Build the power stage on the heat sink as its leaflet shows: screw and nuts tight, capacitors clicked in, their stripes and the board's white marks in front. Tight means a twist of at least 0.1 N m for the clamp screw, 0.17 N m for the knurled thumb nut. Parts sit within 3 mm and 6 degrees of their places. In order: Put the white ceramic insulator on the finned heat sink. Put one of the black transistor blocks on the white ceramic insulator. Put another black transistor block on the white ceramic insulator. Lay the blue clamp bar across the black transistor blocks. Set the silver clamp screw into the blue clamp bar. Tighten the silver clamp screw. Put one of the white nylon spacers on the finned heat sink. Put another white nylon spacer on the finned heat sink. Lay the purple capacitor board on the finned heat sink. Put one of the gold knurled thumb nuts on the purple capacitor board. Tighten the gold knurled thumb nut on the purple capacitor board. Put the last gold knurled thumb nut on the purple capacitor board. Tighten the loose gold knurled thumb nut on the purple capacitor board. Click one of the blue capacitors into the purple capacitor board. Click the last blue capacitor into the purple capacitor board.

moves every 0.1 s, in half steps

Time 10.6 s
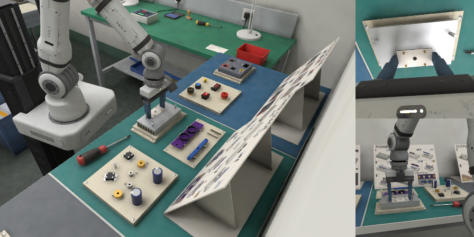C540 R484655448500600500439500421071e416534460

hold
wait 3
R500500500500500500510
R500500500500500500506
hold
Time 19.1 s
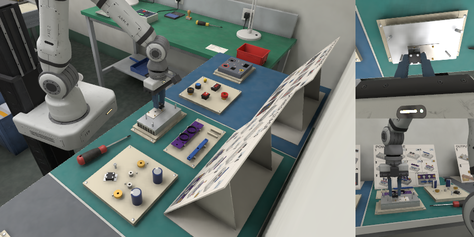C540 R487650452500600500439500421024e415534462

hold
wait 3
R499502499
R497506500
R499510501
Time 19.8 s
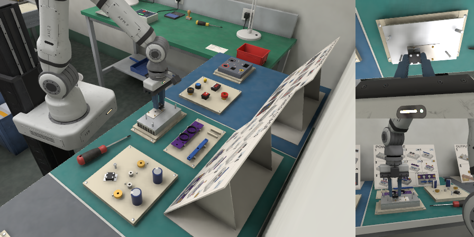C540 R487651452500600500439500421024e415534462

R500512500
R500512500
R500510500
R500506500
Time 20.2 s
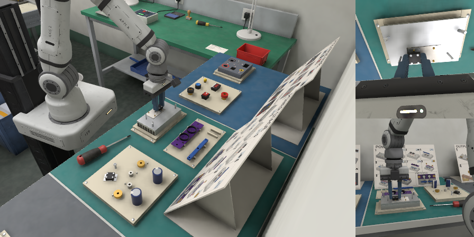C540 R487653452500600500439500421024e417534462

hold
hold
R500500500
hold
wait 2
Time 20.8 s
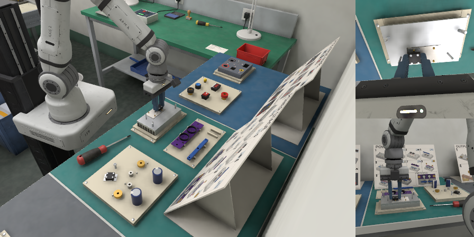C540 R487653452500600500439500421024e417535462

R500500500500500500510
R500500500500500500507
hold
hold
R500494500
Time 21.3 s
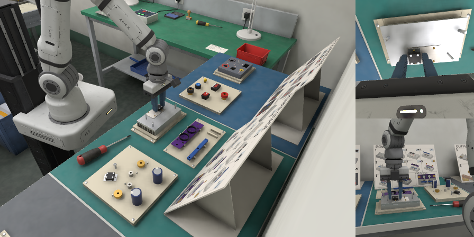C540 R487653452500600500439500421031e417535462

R500480500
R497464494500498500500
R490456476500496500500
R479462451500492500505
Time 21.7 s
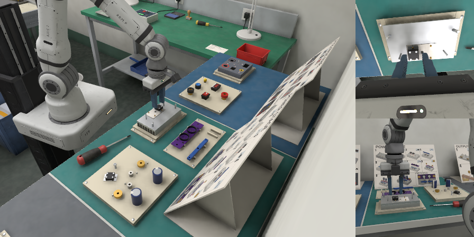C540 R486647450500600500440500420031e413533462

R464476420500484500500
R454490398500478500500
R450498386500474500500
R448502384499470501500
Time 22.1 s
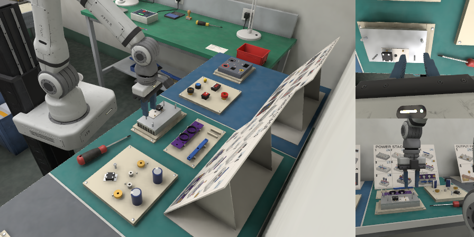C540 R478644432501600501451501413036e407533459

R447502383499468501500
R447500383499468501500
R447500380499468501500
R448502381497468500500
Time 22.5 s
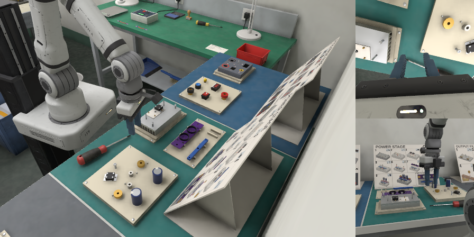C540 R468644408500600501471501404036e407533454

R448502381497468500500
R448502384499470501500
R450502389499474501500
R457512401499478501500
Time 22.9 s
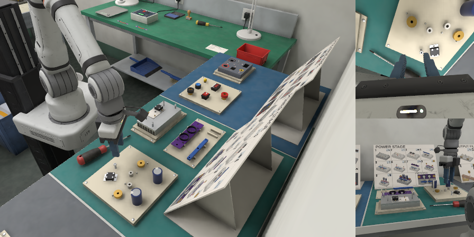C540 R458645385500600501491501400036e409535444

R467530428497484500500
R480544455497488500500
R491546480
R497538494
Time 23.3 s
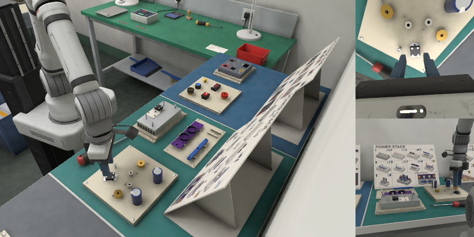C540 R453652375500600500500500400036e411538436

R500522500
hold
R500500500500500500500
hold
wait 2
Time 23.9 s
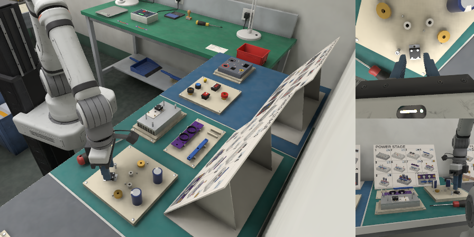C540 R453655375500600500500500400036e412538434

R501508499
R501518499
R501526499
R500524500
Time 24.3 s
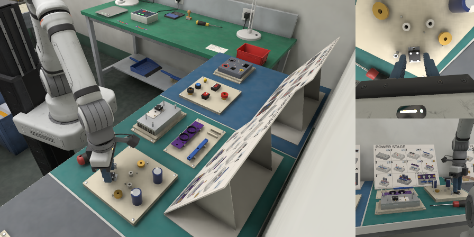C540 R454658374500600500500500400036e413539433

R500516500
hold
hold
R500500500500500500482
hold
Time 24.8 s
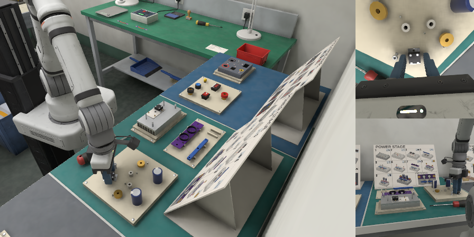C540 R454660374500600500500500400036e414540432

hold
hold
hold
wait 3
R499482501
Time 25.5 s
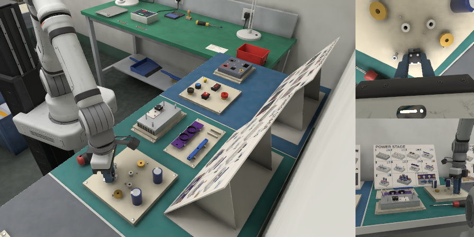C540 R454660374500600500500500400024e414540431

R500460503
R503430508500502500500
R509418517500506500500
R520432548500512500500
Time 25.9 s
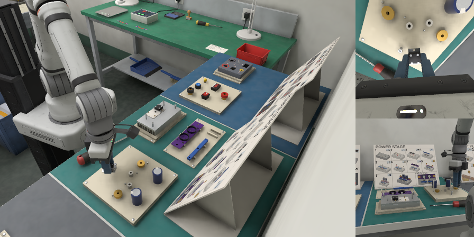C540 R454648376500600500498500400024e410537438

R532460579500518500500
R543482607501526501500
R550494620503532500500
R552500627501536499500
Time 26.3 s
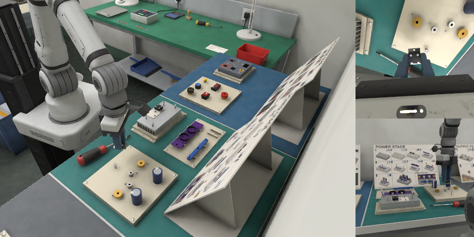C540 R462643395499600500482499402024e407534450

R552500627501538499500
R550500628501540499500
R552500627503538500500
R550500626501536501500
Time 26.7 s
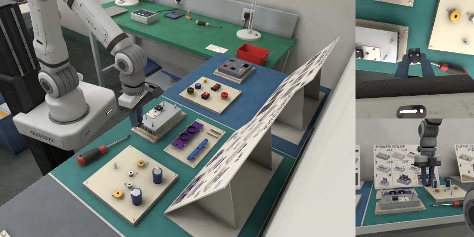C540 R470643418500600499459499409024e405532458

R547502620500532500500
R540512602501526499500
R533524578501518499500
R519536544503510500500
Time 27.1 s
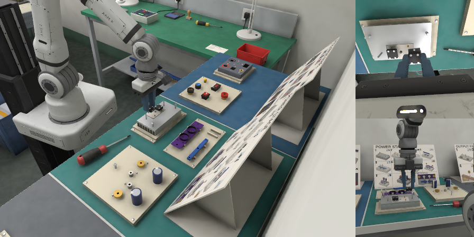C540 R479645441500600499441499419024e407532461

R509538517
R500526503
R500512500
hold
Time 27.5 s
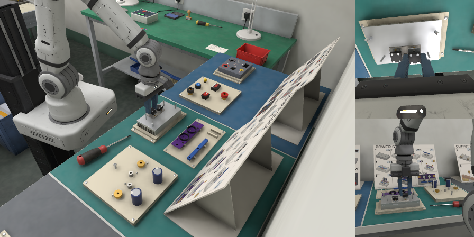C540 R480650444500600500440500420024e411533461

hold
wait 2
R500500500
R500504500
R500508500
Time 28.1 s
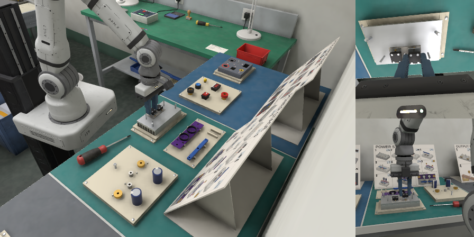C540 R480651444500600500440500420024e411533460

R500512500500502500500
R500512500
R500512500
hold
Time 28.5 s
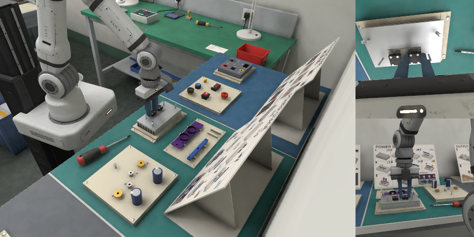C540 R481653444500600500439500421024e413534460

hold
R500504500500500500510
R500504500500500500507
hold
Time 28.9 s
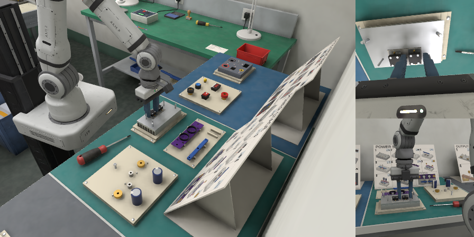C540 R481654444500600500439500421034e413534460

hold
R499496499
R500480500
R503462497500498500500
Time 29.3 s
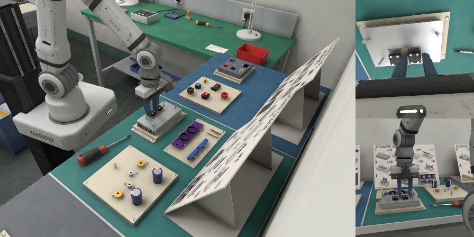C540 R481651444500600500439500421031e412534460

R518454484500486500500
R538460464500470500495
R565476440500444500500
R580490425500420500500
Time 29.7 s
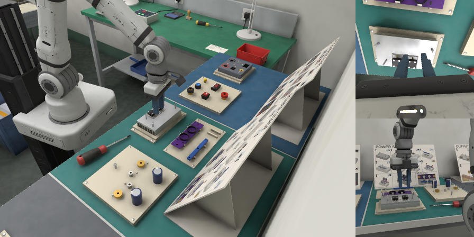C540 R490644435500600500463500407026e414534459

R586500419500406500500
R584502420500402500500
R580500422500402497500
R580500422500402497500
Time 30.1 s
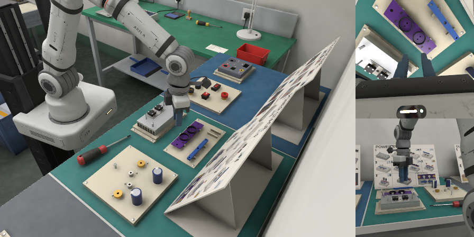C540 R507644420500600501529501404026e430540450

R583504422499406499500
R580510425499414499500
R563528442500432500500
R539546460500450500500
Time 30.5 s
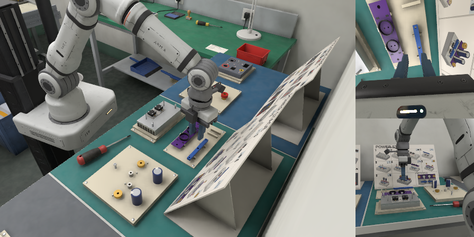C540 R521648406499600501574501433026e443549441

R518554482499472499500
R506548494
R500528500
R499512501
